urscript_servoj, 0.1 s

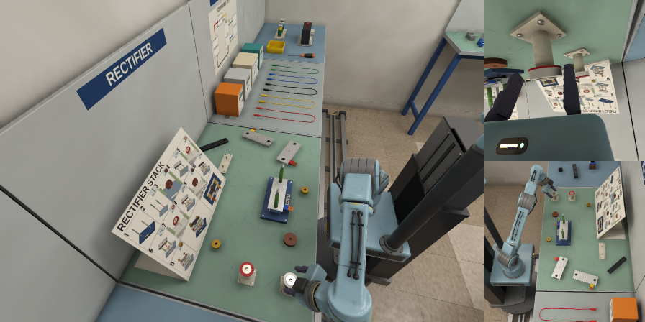R joints -55 41 32 73 -93 106 82, 354 524 944, 60 -23 -77, 36 93 0, 60. Torso joints 359. Base. Camera 416 747 1684, 18 -66 -73, -97 -24 -3
servoj([-0.9591, 0.7133, 0.5637, 1.2708, -1.6185, 1.8468, 1.4269])
rq_move(44)
set_torso([0.359])
set_base([0.000, 0.000, 0.0000])

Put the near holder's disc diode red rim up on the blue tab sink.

servoj([-0.9506, 0.7101, 0.5656, 1.2884, -1.6164, 1.8364, 1.4377])
